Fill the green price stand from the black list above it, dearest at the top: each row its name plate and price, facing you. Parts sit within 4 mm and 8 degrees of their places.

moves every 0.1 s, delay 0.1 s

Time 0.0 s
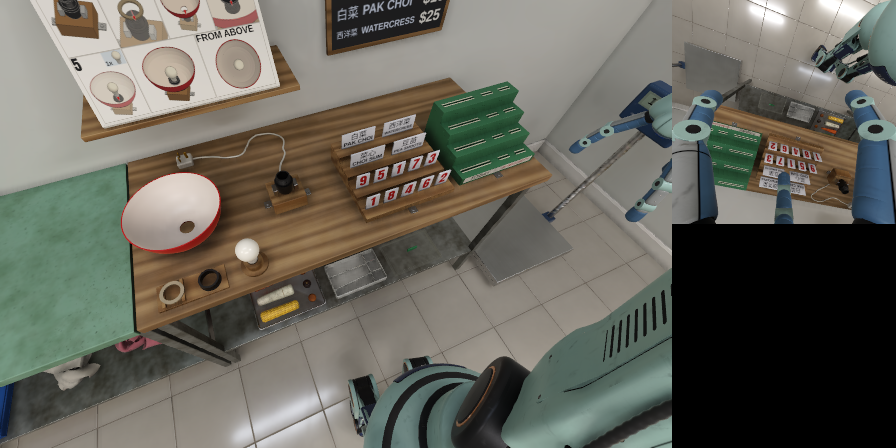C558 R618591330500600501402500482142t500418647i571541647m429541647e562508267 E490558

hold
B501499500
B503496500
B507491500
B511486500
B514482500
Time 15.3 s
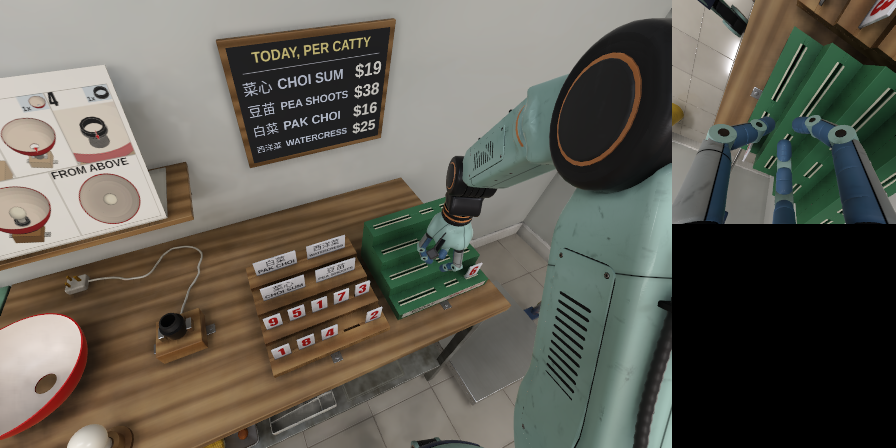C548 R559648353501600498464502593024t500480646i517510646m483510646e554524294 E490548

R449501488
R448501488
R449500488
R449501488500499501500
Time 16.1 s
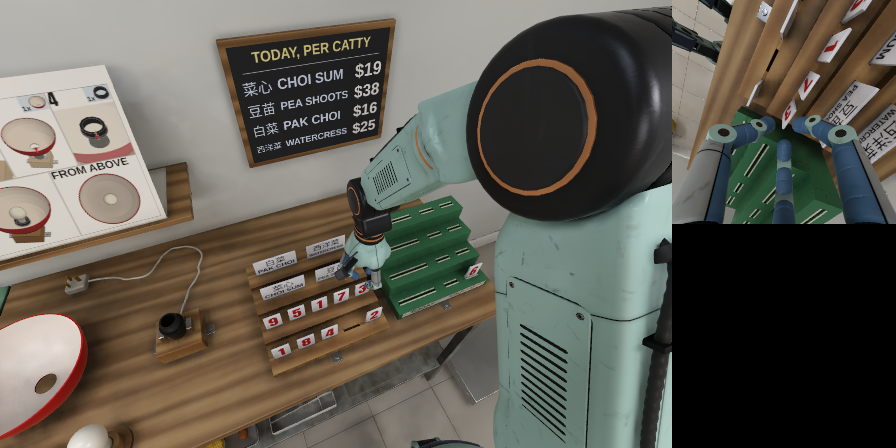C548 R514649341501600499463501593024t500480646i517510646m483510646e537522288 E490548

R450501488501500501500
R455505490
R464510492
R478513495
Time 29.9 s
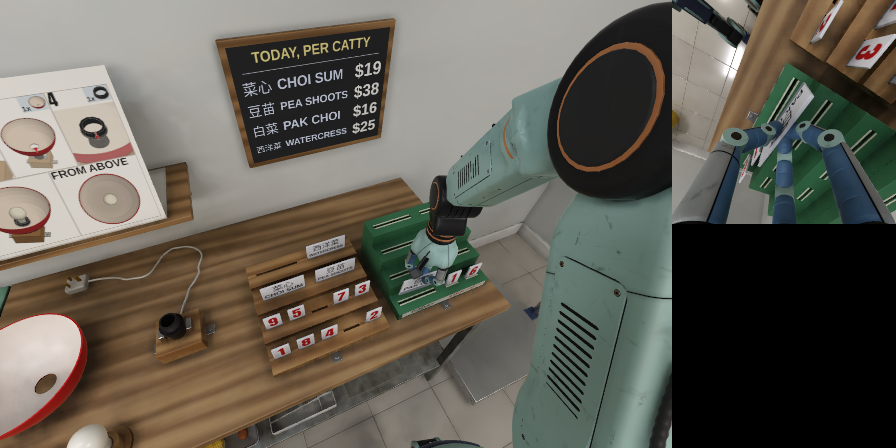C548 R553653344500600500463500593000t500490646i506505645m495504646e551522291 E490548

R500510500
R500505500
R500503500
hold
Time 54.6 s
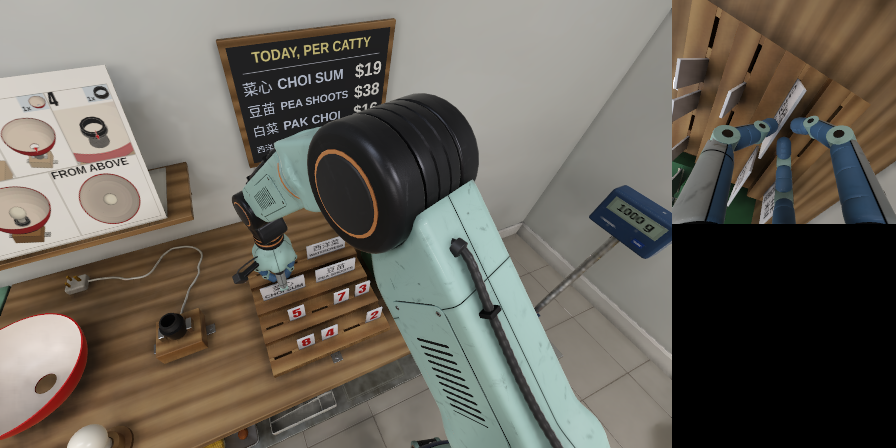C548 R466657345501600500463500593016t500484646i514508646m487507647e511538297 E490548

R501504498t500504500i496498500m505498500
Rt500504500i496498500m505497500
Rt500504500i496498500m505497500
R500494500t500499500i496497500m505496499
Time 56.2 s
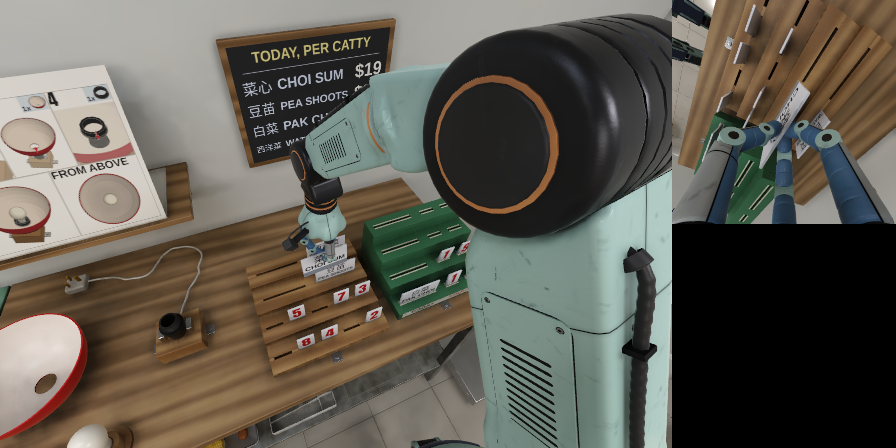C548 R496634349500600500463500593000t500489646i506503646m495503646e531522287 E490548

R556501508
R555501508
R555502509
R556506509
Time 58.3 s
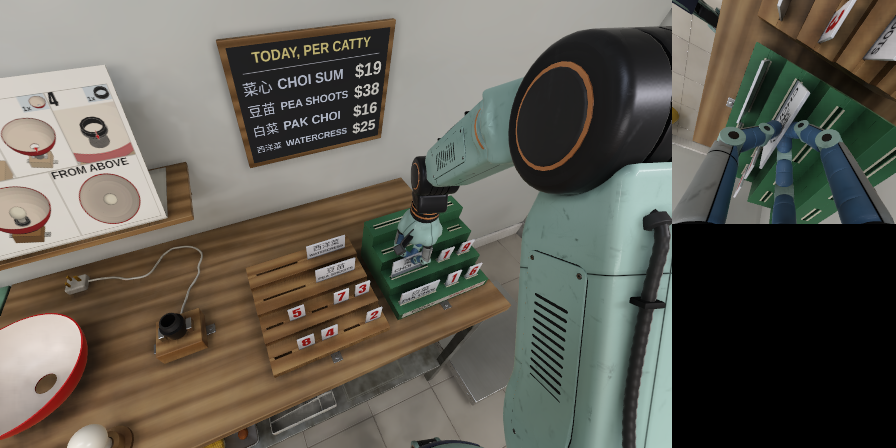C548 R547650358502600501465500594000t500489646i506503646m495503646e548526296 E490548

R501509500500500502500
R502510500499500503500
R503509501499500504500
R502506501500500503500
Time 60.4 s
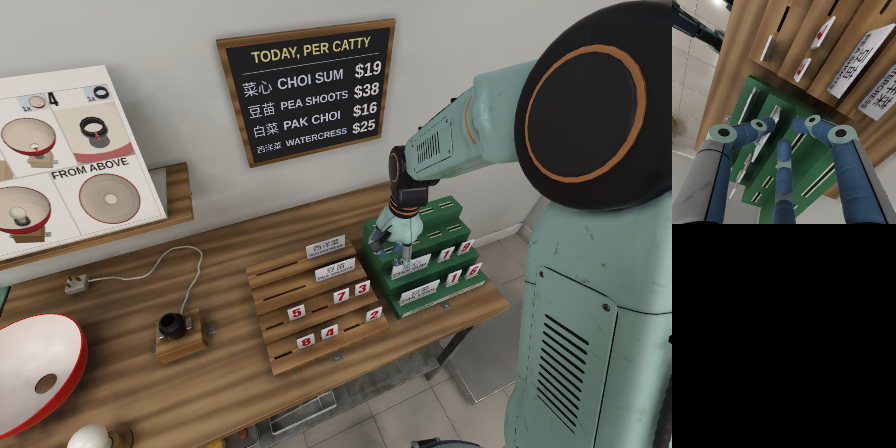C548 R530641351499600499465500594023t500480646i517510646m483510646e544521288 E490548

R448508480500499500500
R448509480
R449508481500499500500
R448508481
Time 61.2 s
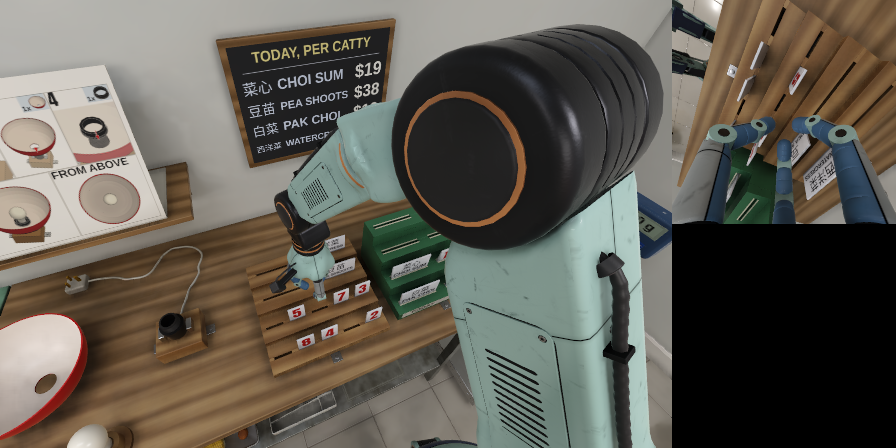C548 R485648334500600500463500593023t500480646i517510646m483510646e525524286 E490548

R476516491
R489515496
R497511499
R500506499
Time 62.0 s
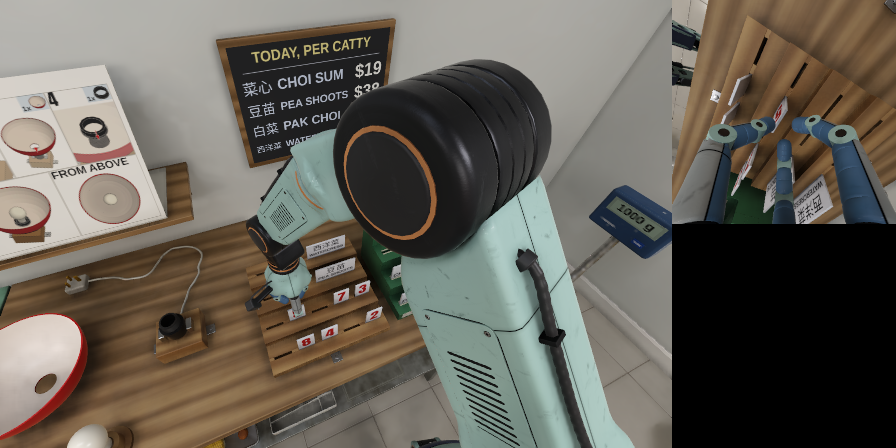C548 R476656330500600500463500593023t500480646i517510646m483510646e517529289 E490548

R500508500t500505500i496498500m504497500
R500516499
R500516499t500505500
R500511499t500505500i496498500m504497500
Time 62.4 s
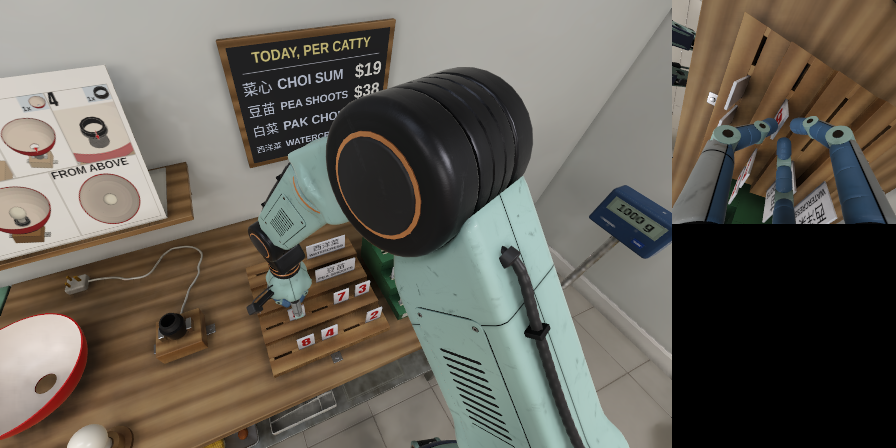C548 R476660330500600500463500593016t500484646i514508646m486508647e515531290 E490548

R501507499t500505500i496498500m504498500
R501504499t500505500i496498500m504498500
R500502499t500505500i496498500m505498500
Rt500499500i496497500m500499500
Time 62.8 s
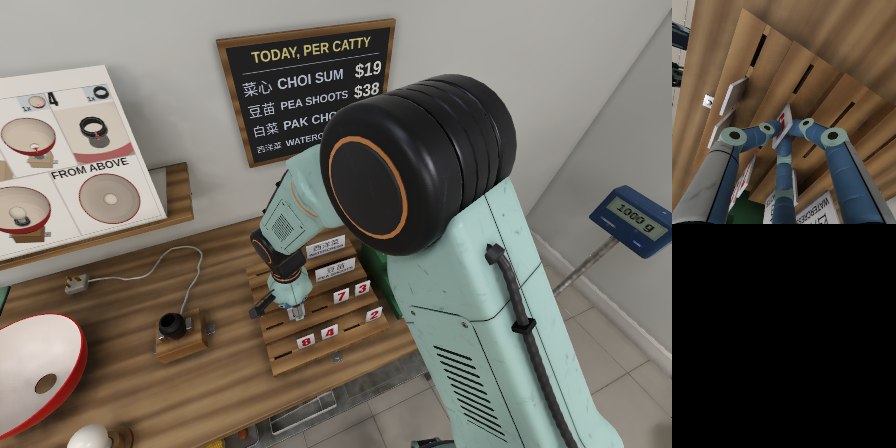C548 R476663329500600500463500593008t500489647i510507647m490506647e514532292 E490548

R500494500i496497500
R500486500i495496499
R501475500t500506498i497497498m505497498
R503467501t500513494i491494493m513493493
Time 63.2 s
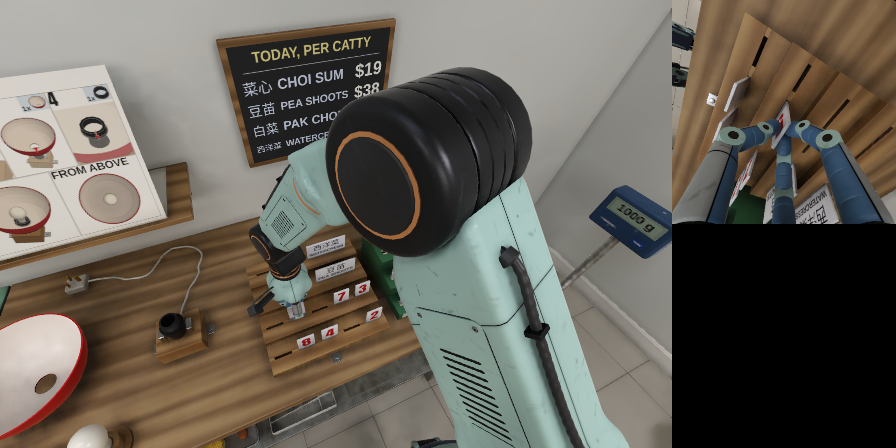C548 R476659329500600500463500593006t500487647i507505647m490506647e515531290 E490548

R512462507t500518491i485490489m519489488
R524464513t500518490i483489487m518488487
R534469518
R541477521i484488487m516488488
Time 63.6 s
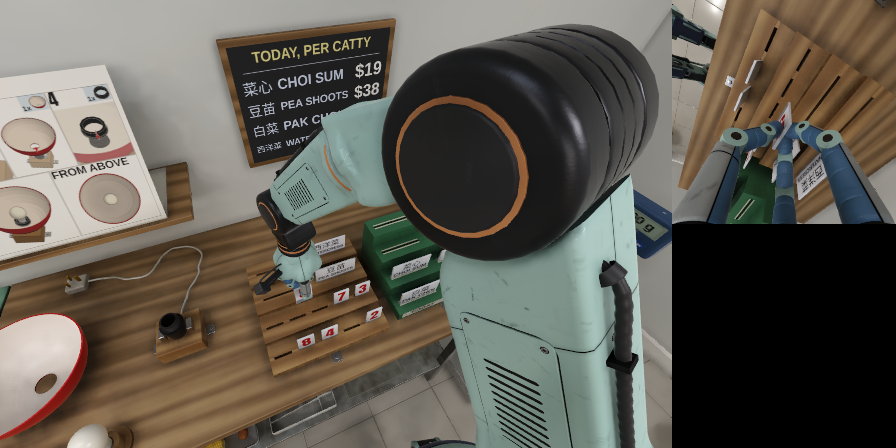C548 R483643333500600500463500593000t500490646i506505646m494505646e524523285 E490548

R545484524m515487488
R547490525i484488488
R546494525
R547496525
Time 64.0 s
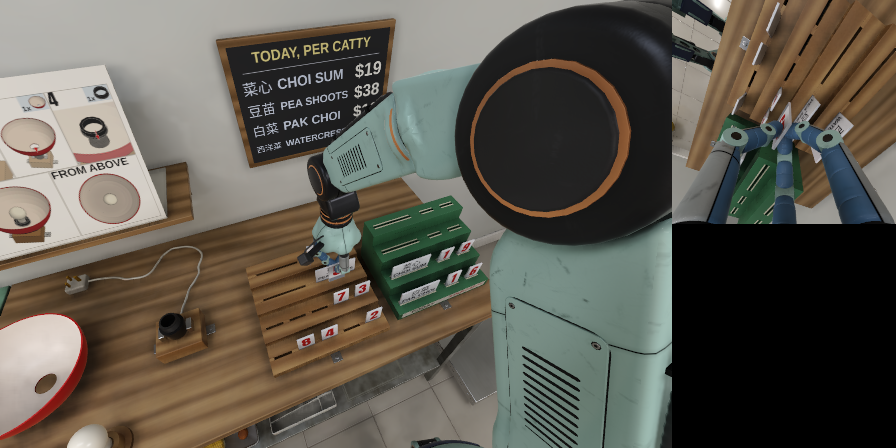C548 R503637344500600500463500593000t500490646i505505645m494505645e533520284 E490548

R547497526
R547497525
R547498525
R548498525
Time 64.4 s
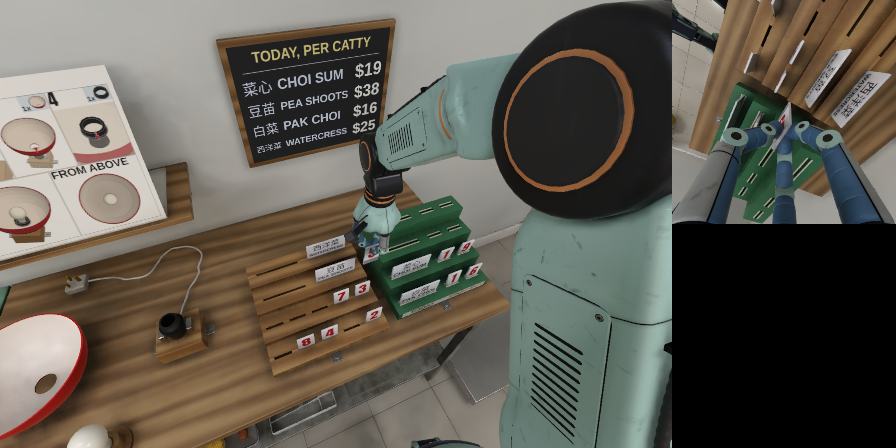C548 R524635355500600500463500593000t500490646i505505645m494505645e540520287 E490548

R548498525t500516491i485487488m515486488
R548498525
R548497526
R547497525500500500500
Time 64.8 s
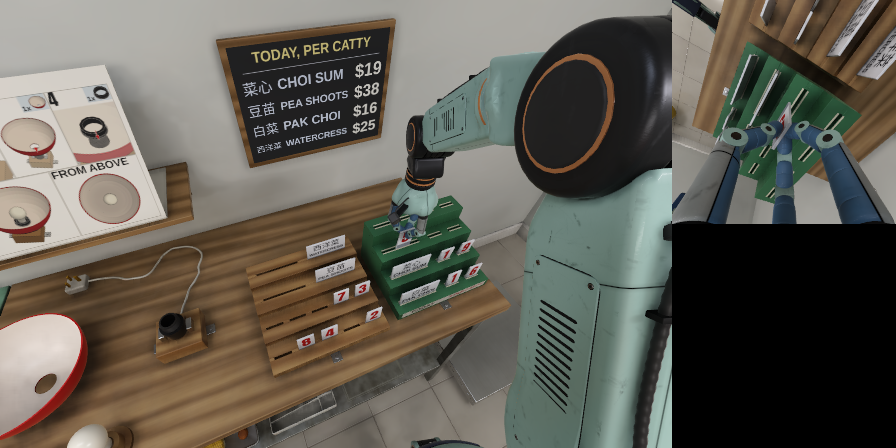C548 R545634366500600500463500593000t500490646i505504645m494504645e547523293 E490548

R547498525
R546498525m514485488
R548498525
R547499525
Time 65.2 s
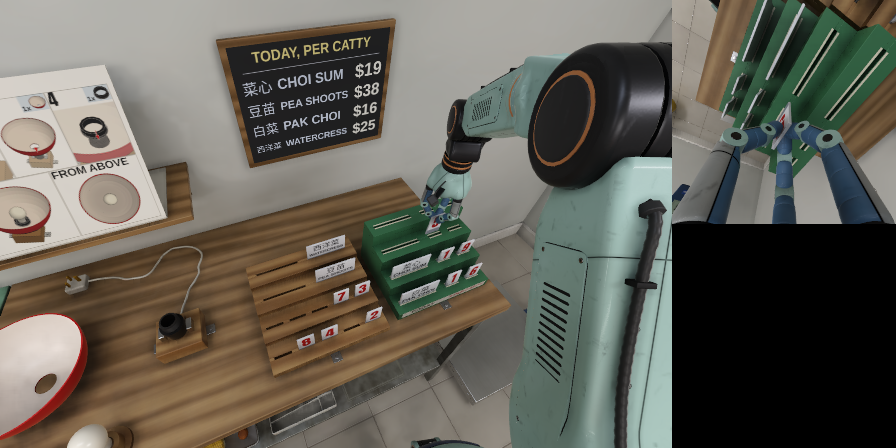C548 R565633377500600499463500593000t500490646i505504645m494504645e555529301 E490548

R540504521i486487489
R532509517
R519512510
R508513504
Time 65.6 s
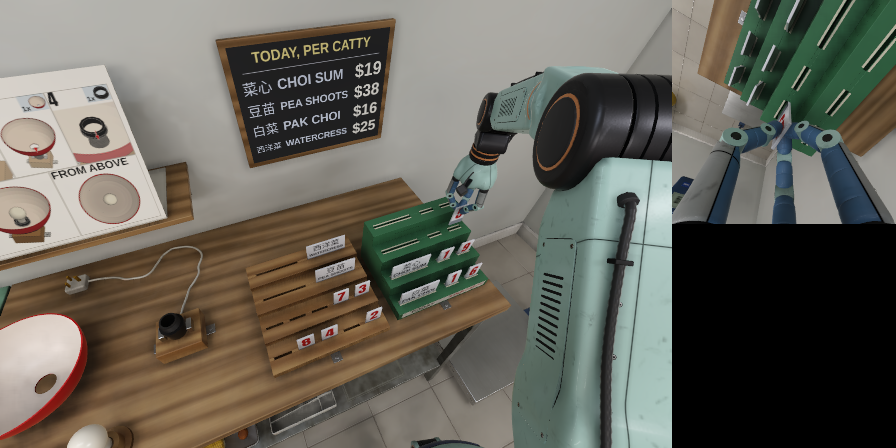C548 R582635386500600499463501593000t500490647i505504645m494504645e563537308 E490548

R502510501
R500506500
Rt500517490i487487489m513485488
R499501500
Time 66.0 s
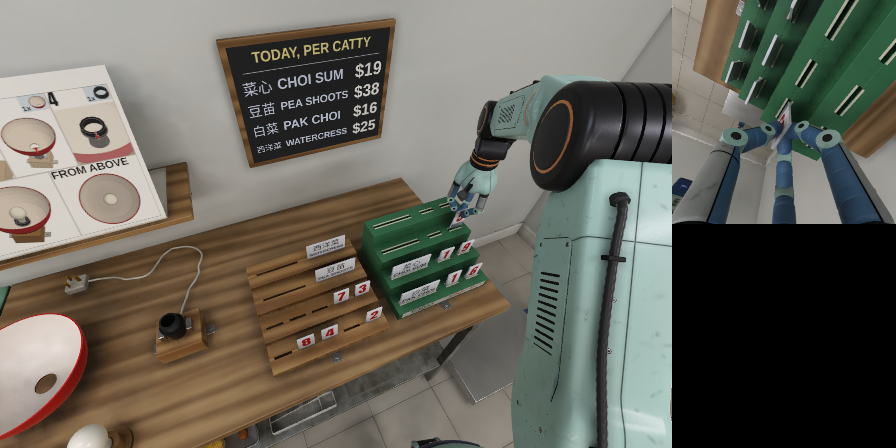C548 R583639386500600500463500593000t500490647i505504645m494504645e564539310 E490548

hold
hold
hold
R500501500500501500500
R499503500m512484489
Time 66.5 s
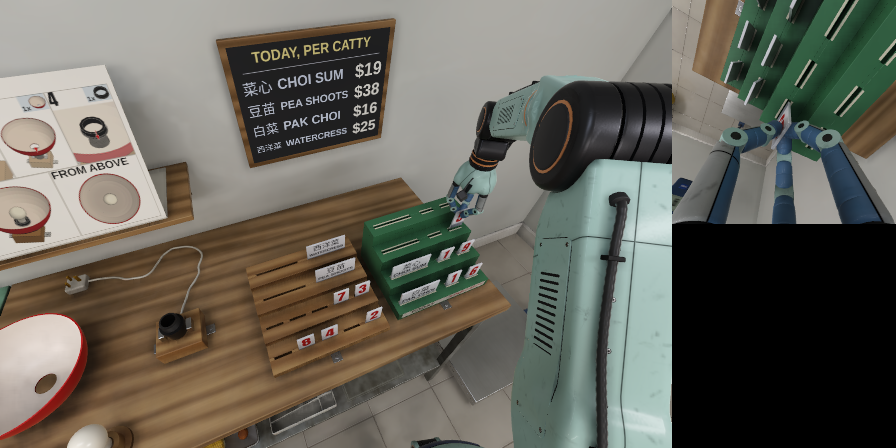C548 R583639386500600500463500593000t500490647i506504645m494504645e564539310 E490548

R499505500500501500500
R499507501
R500508501i483490487m518490487
R500509501499500499500
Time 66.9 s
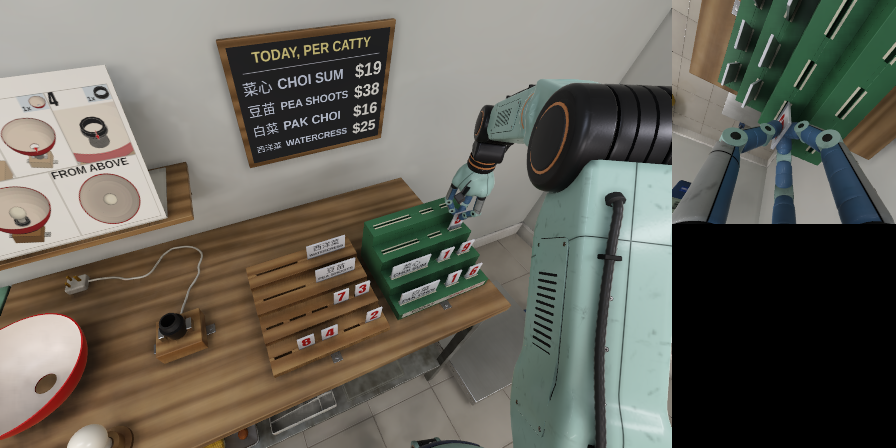C548 R582642387500600500464500593000t500489647i505504645m494504645e564540311 E490548

R499508500
R499507501499500499500
R500504500
R500502500
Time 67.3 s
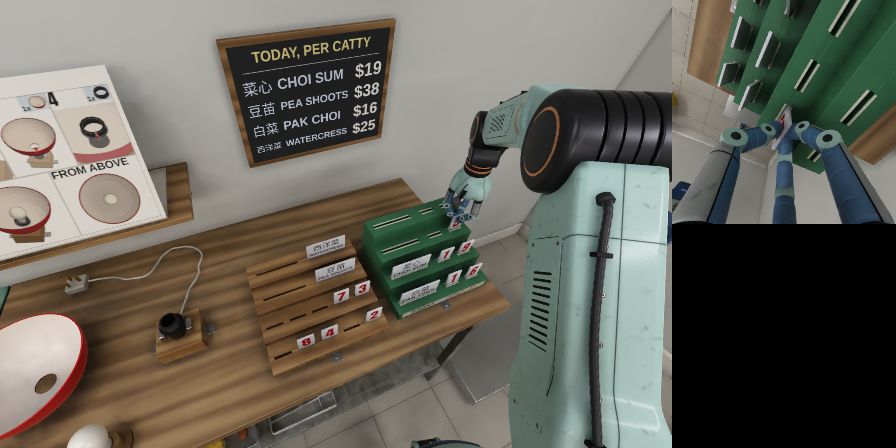C548 R582645387502600498464502593000t500490646i505504645m494505645e564542313 E490548

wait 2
Rt500508496i491494494m509494494
R500501500t500501500i499500500m501500500
Rt500498500i502501500m498501500
R500500500t500496500i503502500m496502500
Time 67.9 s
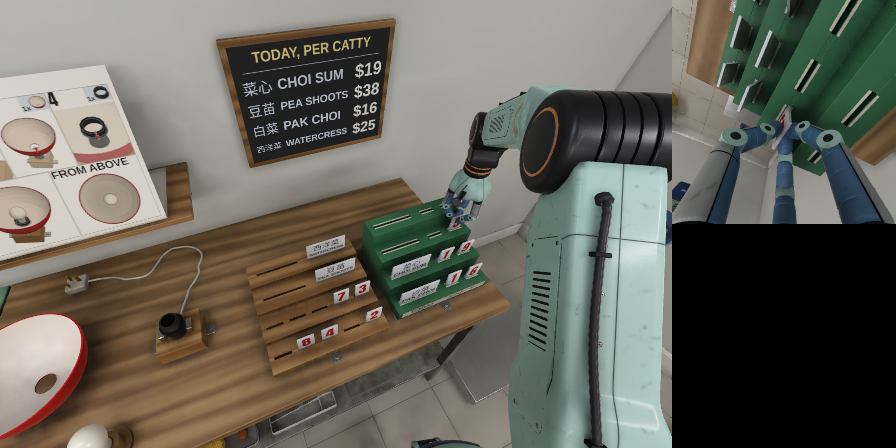C548 R582645387502600498464502593003t500489647i506505646m493506646e564543313 E490548

R500494500t500491499i509504500m492504500
R500487500t500490499i509504500m492504500
R500480500t500494500i508503501m493503501
R499476499t500499501
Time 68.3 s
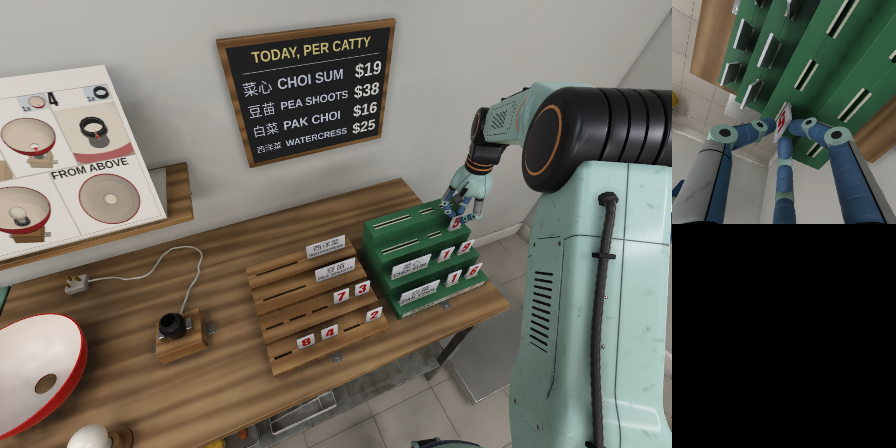C548 R582642387502600498464502593019t500480646i514509646m486509646e564541312 E490548

R493475493
R485478486t500501500
R474489476m499500500
R465499468
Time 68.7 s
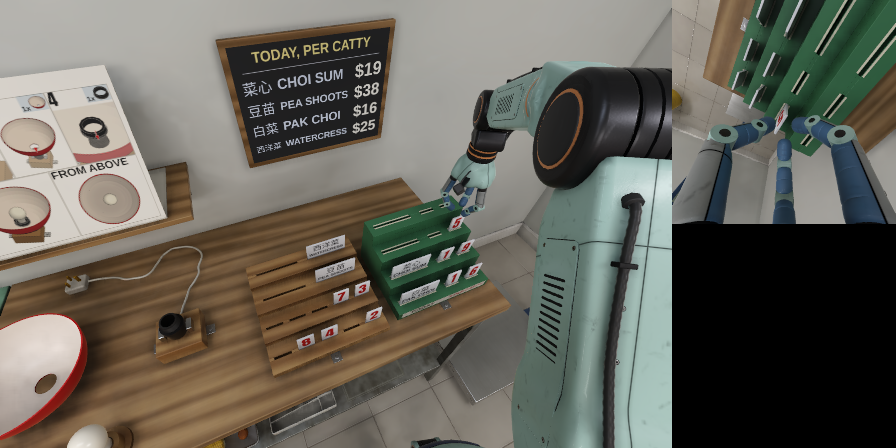C548 R577632383502600499464502593022t500480647i516510647m484510647e562535307 E490548

R461507465500499500500
R462512464i501500500
R462514463500500501500
R462514464500500501500
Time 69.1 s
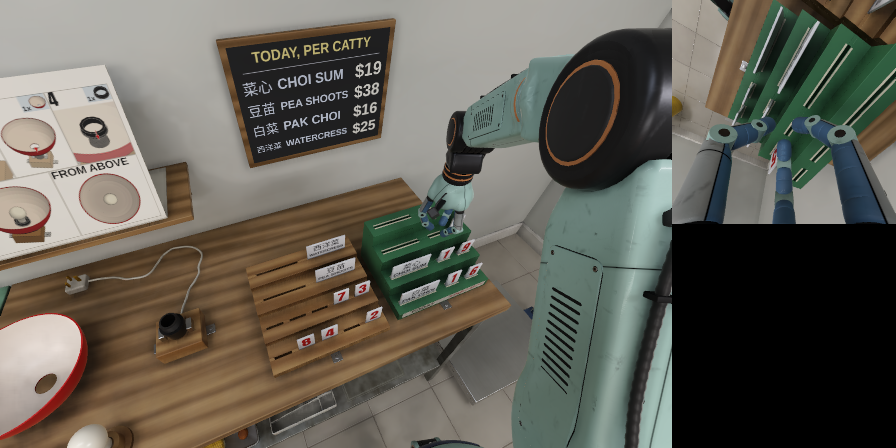C548 R561636367502600499464502593023t500480647i517510647m483510646e554526297 E490548

R461515464
R461515464
R461514464500500501500
R461514464
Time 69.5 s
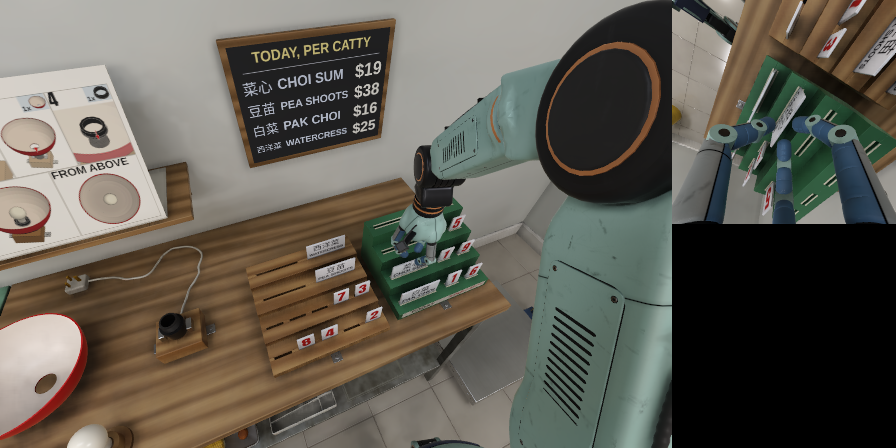C548 R544642351501600500463501593023t500480647i517510647m483510646e548521289 E490548

R462516465500499501500
R464518466
R469523471
R476526477
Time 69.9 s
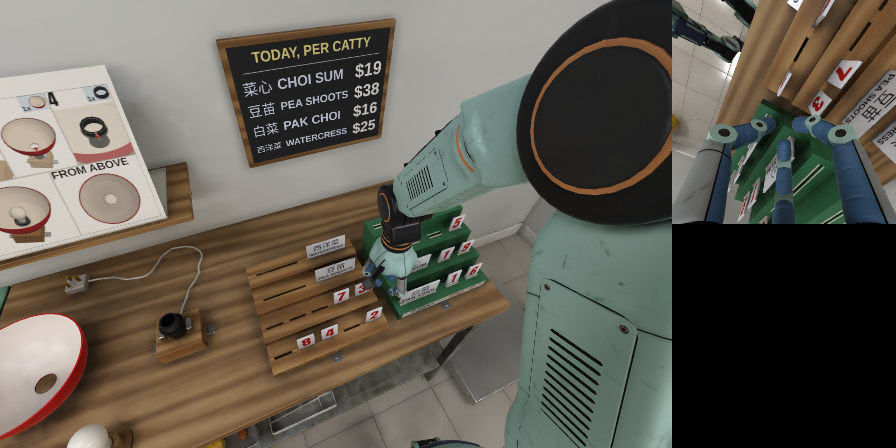C548 R528650336501600500463500593023t500480647i517510647m483510646e542519284 E490548

R485523487
R494516495
R499510499
R500507500
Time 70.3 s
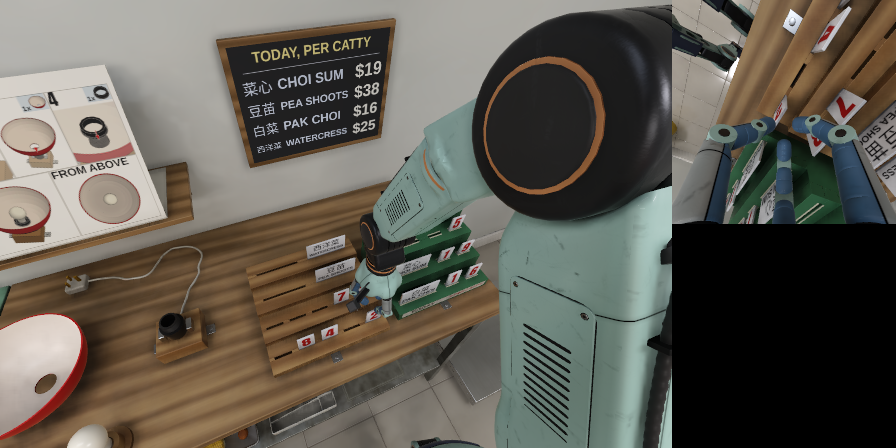C548 R522659331501600500463501593023t500480647i517510647m483510646e538521288 E490548

hold
hold
hold
R501508500t500505500i495498500m504497500
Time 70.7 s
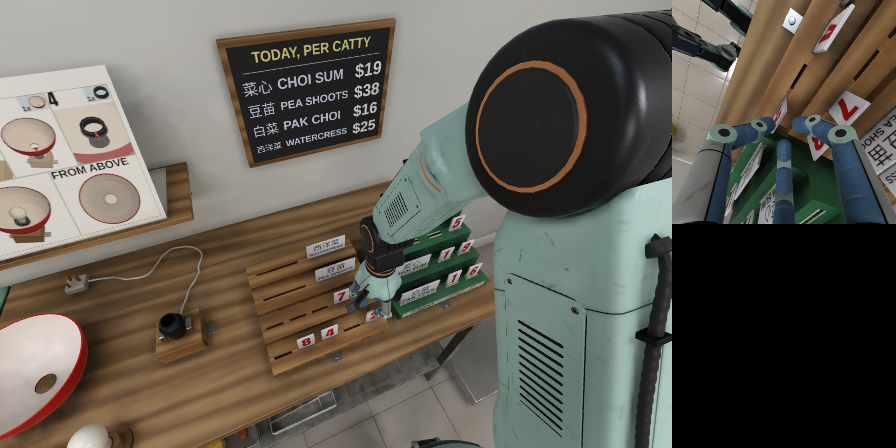C548 R522660331500600500463500593023t500480647i517510647m483510646e537522290 E490548

R501516500
R501517500t500505500i495498500
R500512500t500505500i495497500m504498500
R500507499t500505500i496497500m504498500
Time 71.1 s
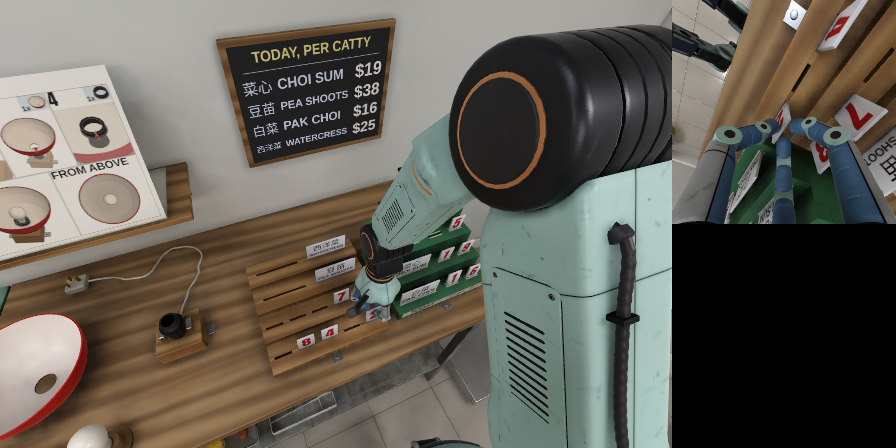C548 R523666331500600500463501593014t500485647i513508647m487507647e536525293 E490548

R501504499t500505500i495497500m504498500
Rt500503500i495497500m505497500
Rt500499500i500499500m505497500
R500494499
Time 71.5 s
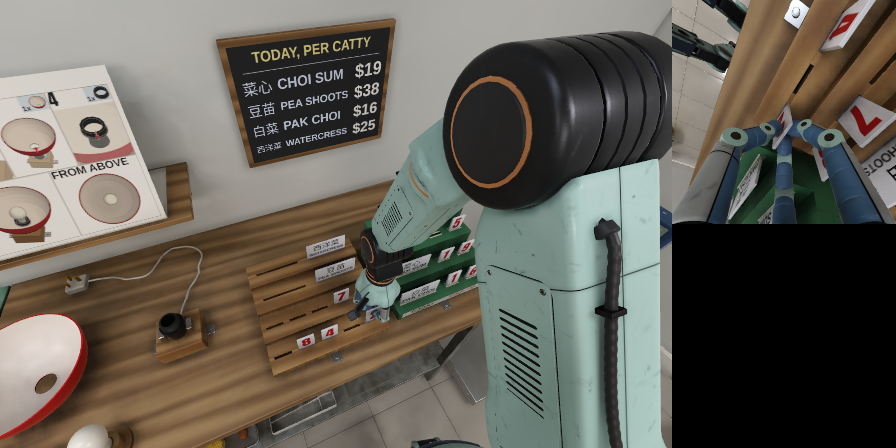C548 R523667331500600500463500593006t500489647i509506648m491506647e536526295 E490548

R500486499t500502499i499498499m504497499
R500474500t500510496i490494495m507495495
R500465501t500516492i483490489m513491490
R503457504t500519490i479487485m518488486
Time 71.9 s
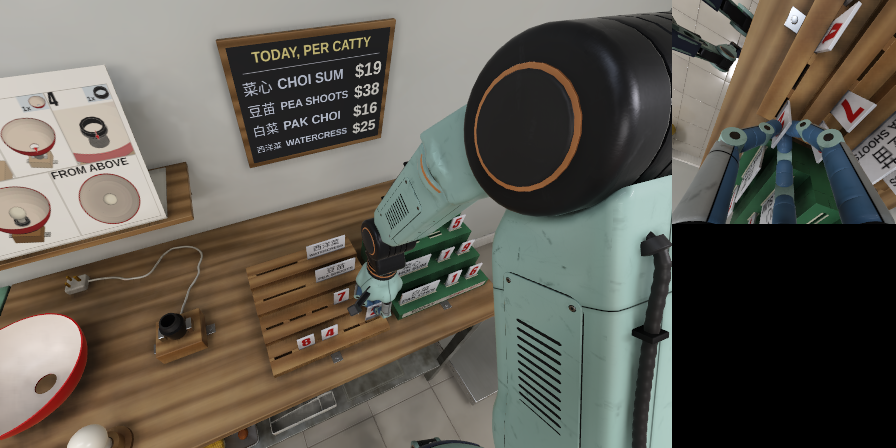C548 R523659330500600500463500593002t500489647i507505647m494505647e537523290 E490548

R508454510i481487486m518488486
R518457520i482487487
R526466529t500516491
R531476535i483487487m517488487
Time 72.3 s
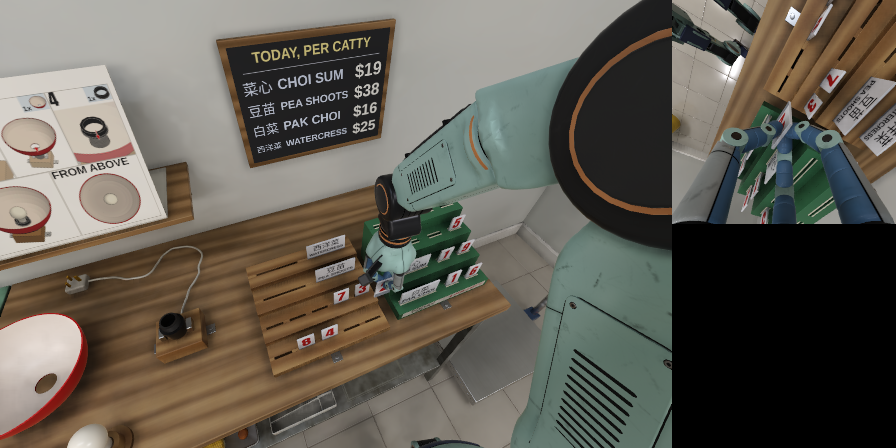C548 R528640337500600500463500593000t500490646i505505646m494504646e543516279 E490548

R534482538
R534489539
R535492540
R536494540
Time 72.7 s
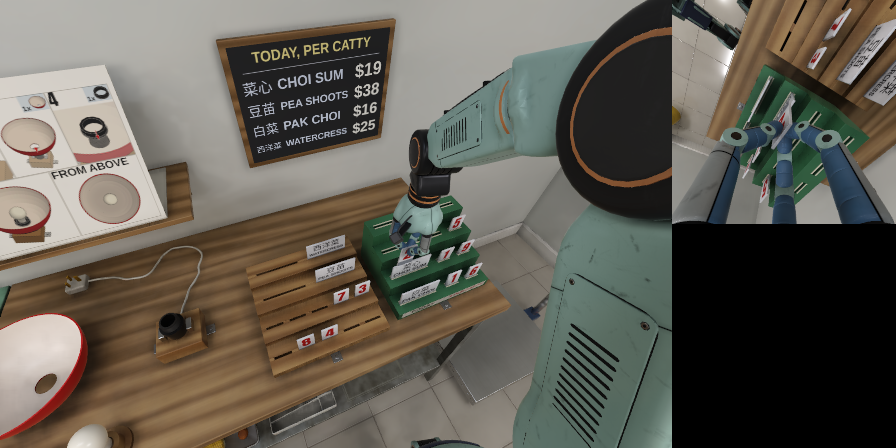C548 R543633353500600499463501593000t500490647i506504646m494504646e547518283 E490548

R537495541
R536497540i483486487m517487487
R535500539
R530508533
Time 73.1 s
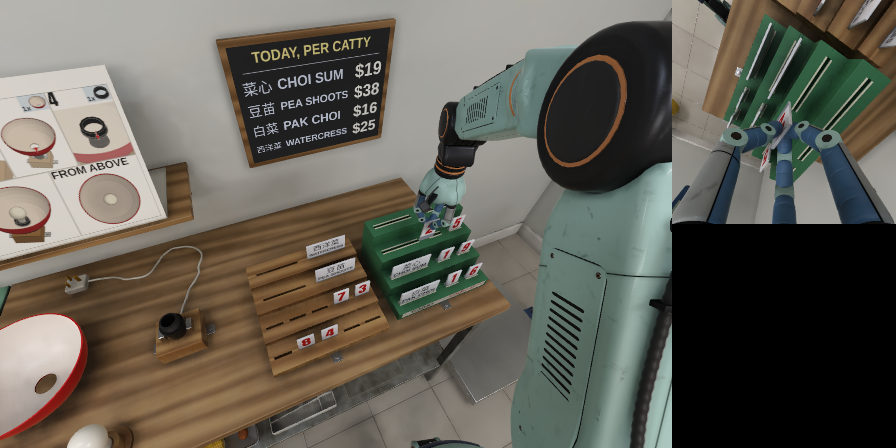C548 R559631371500600499463501593000t500490647i506504646m494504646e552524295 E490548

R523515526
R513516515
R504514505i484485487m516487487
R501511500
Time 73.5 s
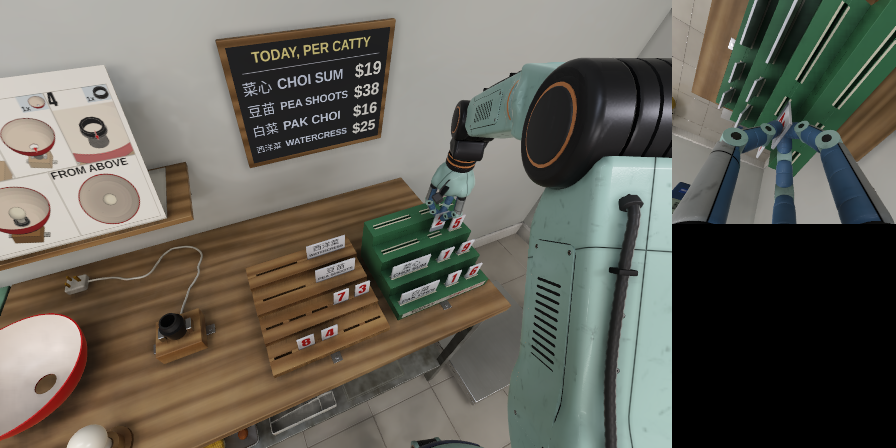C548 R567636380500600499463501593000t500490647i505504646m494504646e557533305 E490548

R500507500
R500503500
hold
hold
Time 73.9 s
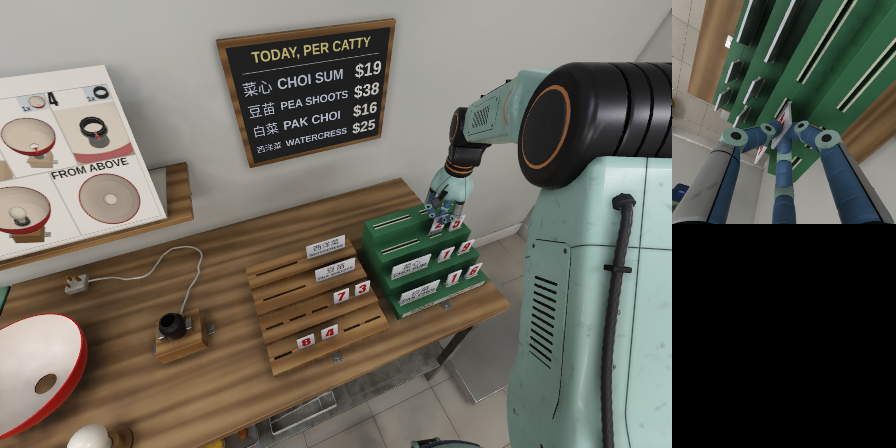C548 R567639381501600500463500593000t500490647i506504646m494504646e557534306 E490548

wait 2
R500502500t500517490i485484487
R500504500500499500500
R501506500
R500507500i481489486m518489486
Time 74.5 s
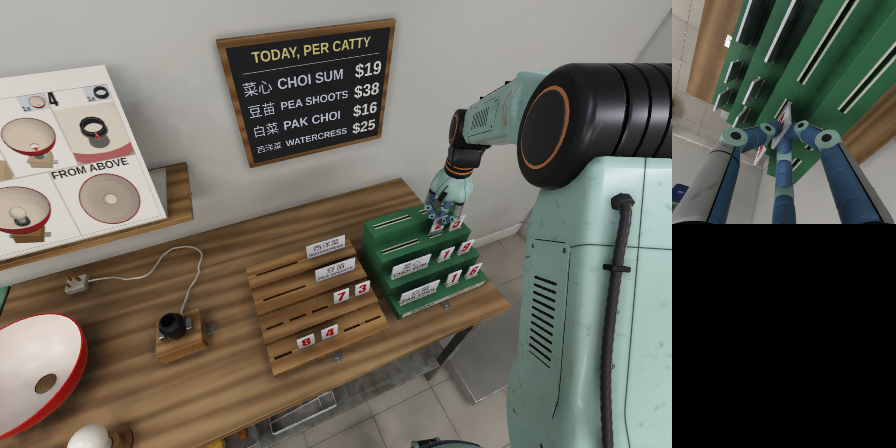C548 R567640381501600500462500592000t500489647i506504646m494504646e557534306 E490548

R500508500
R499509500
R499508500499500499500
R499507500
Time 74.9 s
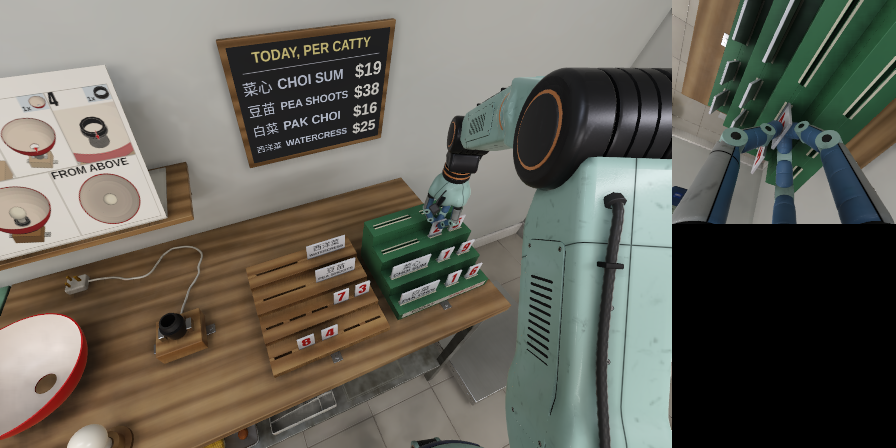C548 R567644381501600500462501592000t500490646i505504646m494504646e557535308 E490548

R500505501
hold
hold
hold
Rt500508496i490494494m510494494
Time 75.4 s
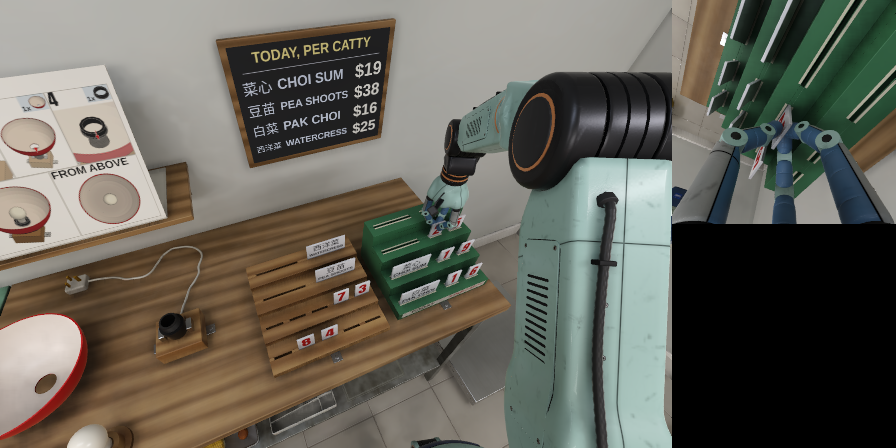C548 R567645381501600499462502592000t500490646i505504646m494504646e557537309 E490548

R500501500t500499500i499500500m501500500
Rt500498500i502501500m498501500
R500500500t500496500i504502500m497502500
R500494500t500491500i510505500m491505500
R500487500t500490499m491504500
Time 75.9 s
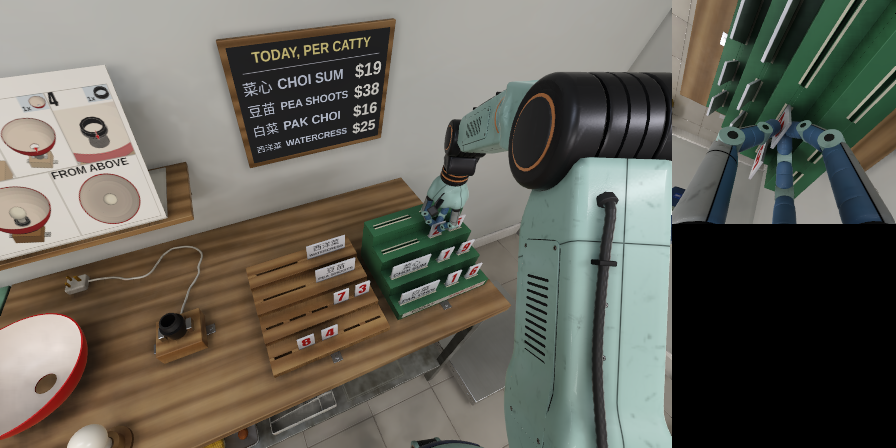C548 R567645381501600499462502592009t500485647i509507646m491506646e557536308 E490548

R500480500t500495499
R498476499t500499500i504501500
R489474499t500502500m498501500
R478477498
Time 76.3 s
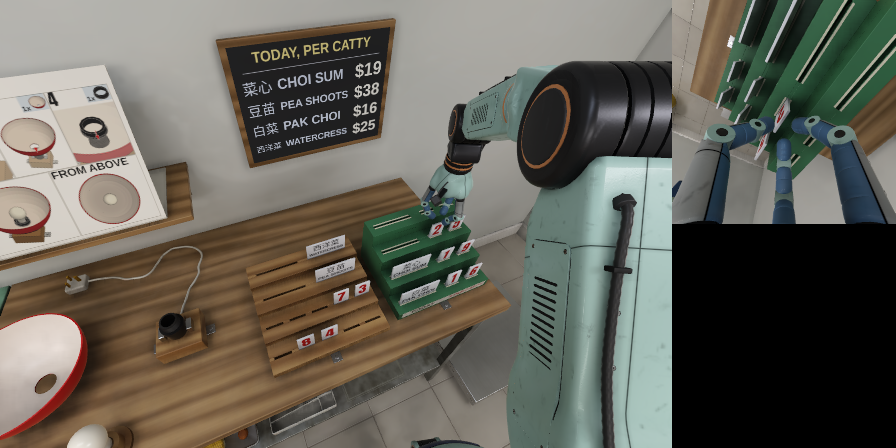C548 R566636381501600499462501592023t500479646i516510647m484509646e557534306 E490548

R463486497
R451496496
R446503495
R446508495
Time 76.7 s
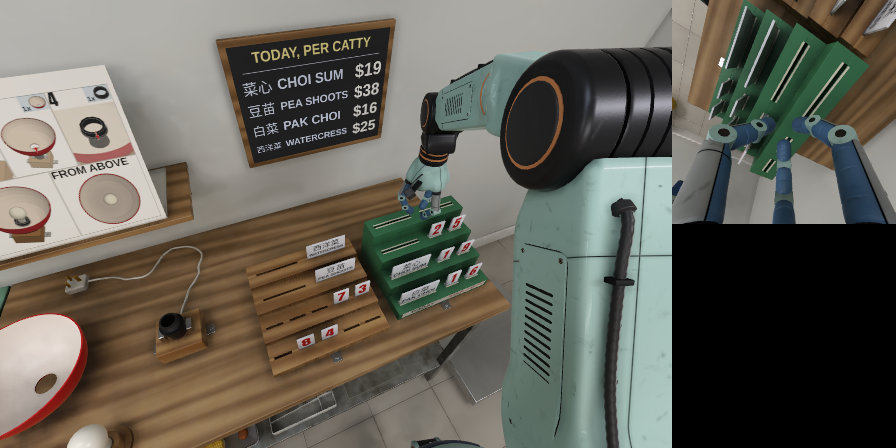C548 R549631379502600499462502592023t500480646i517510646m483510646e550530302 E490548

R446510495500501501500
R446510495
R446510496501500501500
R445510496
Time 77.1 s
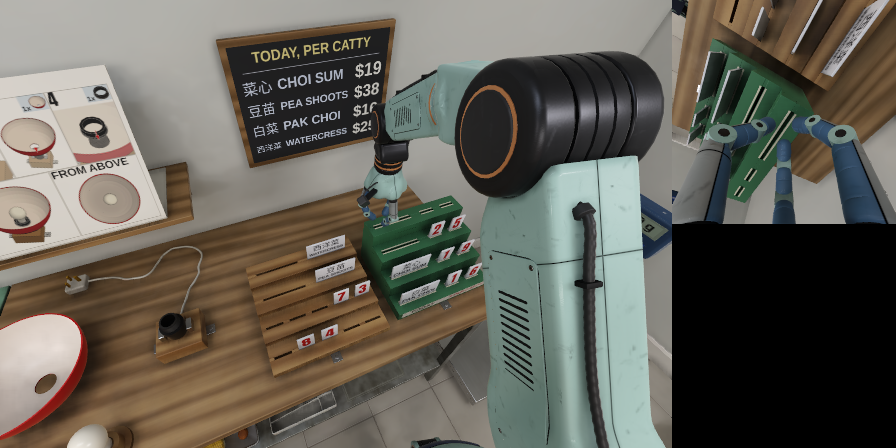C548 R525635377501600499463501593023t500480646i517510646m483510646e541531302 E490548

R447510495
R447511495
R452513496
R460516497
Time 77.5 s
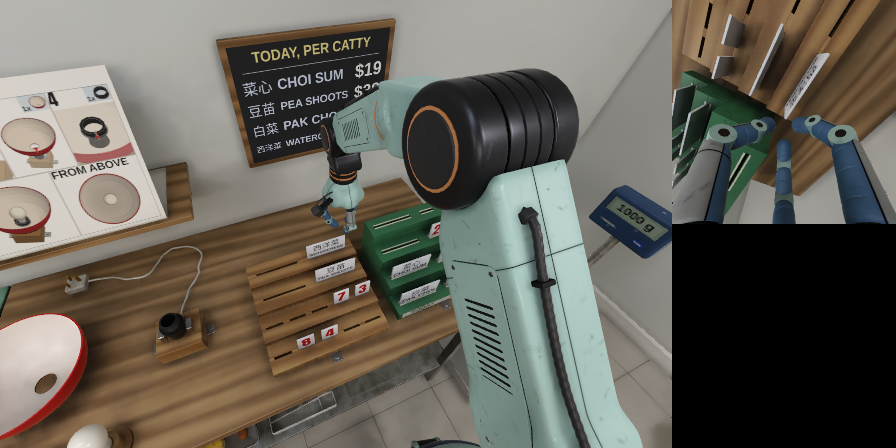C548 R499641374501600500463501593023t500480646i517510646m483510646e528537305 E490548

R476517498
R489515499
R497510500
R500506500
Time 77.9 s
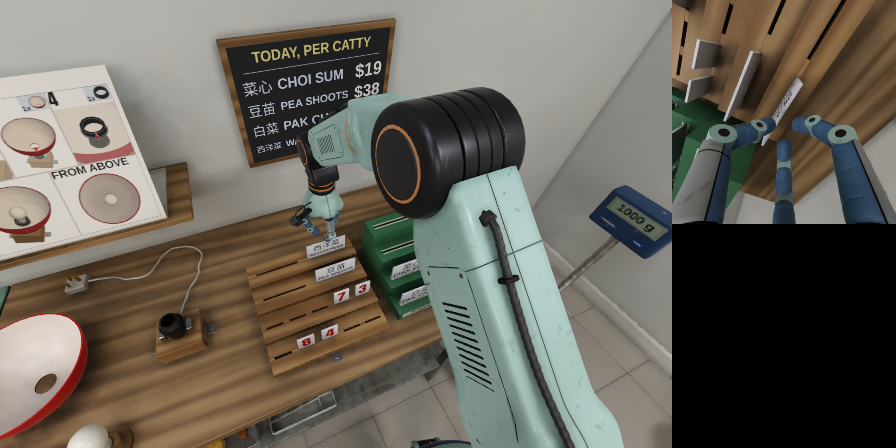C548 R492647374501600500463501593023t500480646i517510646m483510646e524540306 E490548

R501503500
hold
hold
hold
R500508499500501500500t500504500i496498500m504498500
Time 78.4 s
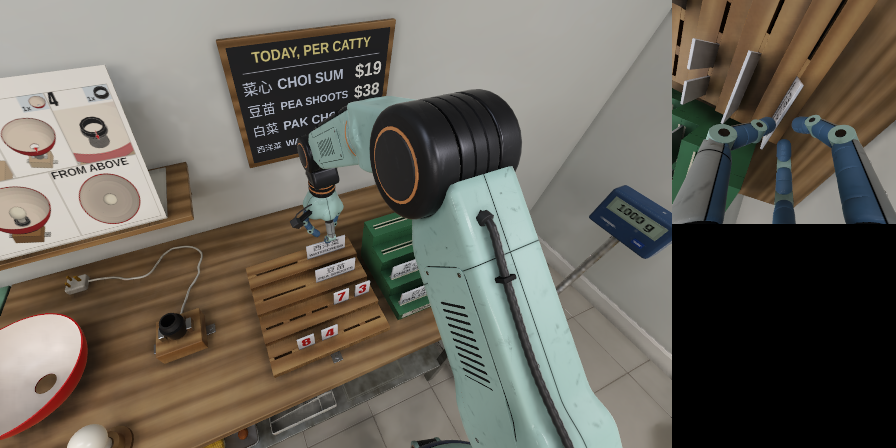C548 R492648374501600500462500593023t500480646i517510646m483510646e524541307 E490548

R500516498
R500516499t500504500i496498500m504498500
R500511499t500504500i496498500m504498500
R501507499t500504500i496498500m504498500
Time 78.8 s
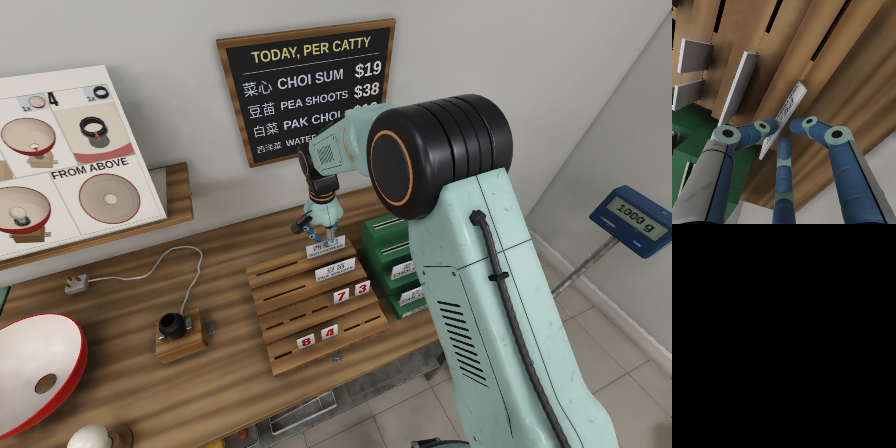C548 R492653373501600500463501593016t500484646i514508647m486508646e524543308 E490548

R501504499t500504500i496498500m504497500
R501502499t500504500i496497500m504497500
Rt500502500i496497500m504497500
R500494500t500499500i500499500m505497500
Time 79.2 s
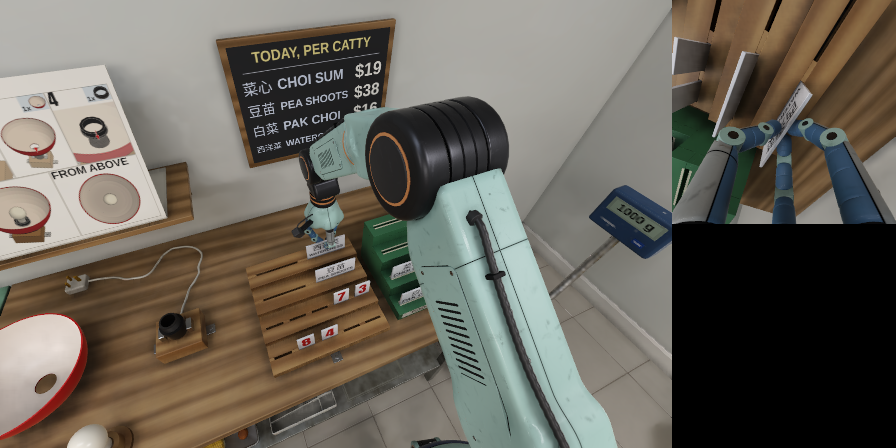C548 R493655373500600500463500593007t500488647i510506647m490506647e523543309 E490548

R500485500m505497500
R500474500t500504498i495497497m504497497
R500464500t500512495i487493493m510494493
R505456500t500517492i481489488m515490488
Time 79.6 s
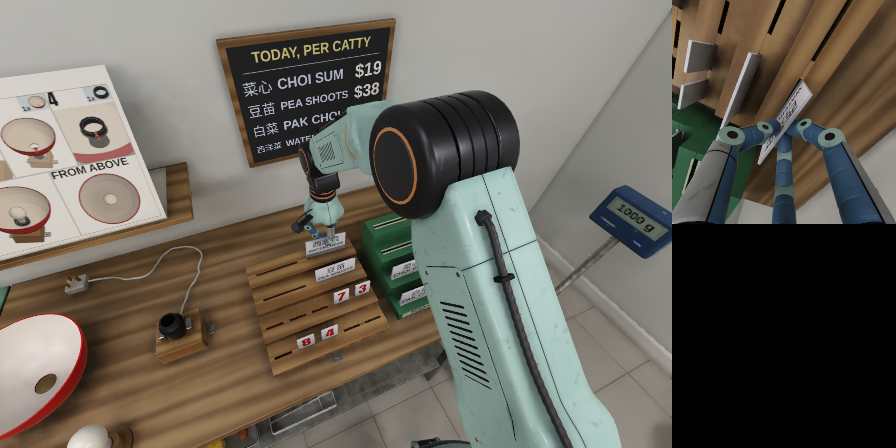C548 R493649373500600500463500593005t500487647i509505647m494504647e524540307 E490548

R511452500t500518491i481488487m517489487
R525457499m517488487
R537468498t500516491i483488487
R546479497i483487487
